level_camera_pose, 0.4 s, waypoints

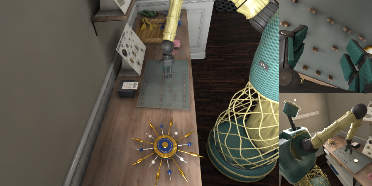R 98 872 976, 0 100 -1, -4 1 100, 72. Camera 966, -9 73 67, 99 13 0
R525718494500600499496501600072

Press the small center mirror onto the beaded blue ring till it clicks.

R528721526500600500493500600072
